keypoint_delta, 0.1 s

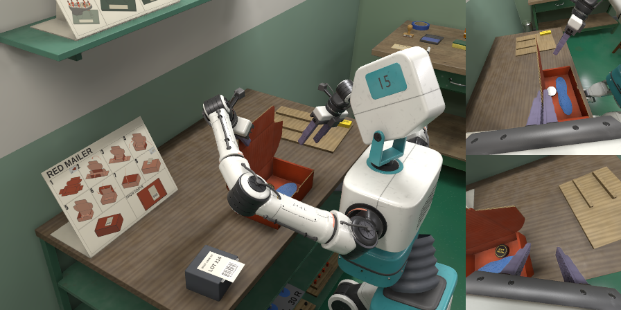R 279 960 1569, -39 89 25, 81 21 54, 66. L 38 844 1372, 33 76 55, 85 1 -53, 2. Base. Camera 1106, 0 55 84, 100 0 0

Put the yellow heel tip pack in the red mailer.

R518497540505502521523511477 L504506498489501505497499500 B500500500
